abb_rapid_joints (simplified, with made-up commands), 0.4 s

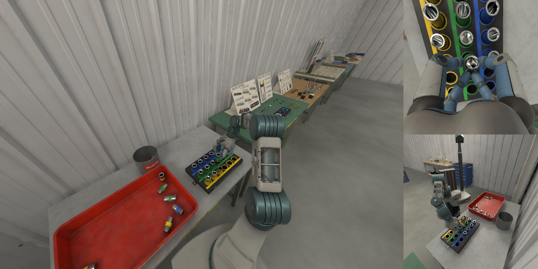R joints 67 -41 36 90 -30 55 29, 537 -231 893, 5 30 -95, 86 -50 -11, 25, tips 0 -29 158, 32 0 158, 0 15 152, -12 0 152. Torso joints 577. Base. Camera 19 129 1561, 72 -31 -63, -39 -92 0
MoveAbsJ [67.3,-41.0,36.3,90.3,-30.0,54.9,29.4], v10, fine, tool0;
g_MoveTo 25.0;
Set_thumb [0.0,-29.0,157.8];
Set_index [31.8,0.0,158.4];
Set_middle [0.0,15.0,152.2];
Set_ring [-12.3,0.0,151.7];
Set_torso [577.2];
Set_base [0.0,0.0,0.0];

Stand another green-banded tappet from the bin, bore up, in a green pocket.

MoveAbsJ [67.7,-41.8,38.1,91.6,-28.1,52.1,27.3], v50, fine, tool0;
g_MoveTo 9.9;
Set_thumb [0.0,-18.1,153.9];
Set_index [12.8,2.0,151.4];
Set_middle [0.0,14.4,151.4];
Set_ring [-12.9,0.0,151.5];
Set_base [0.2,0.0,0.0];
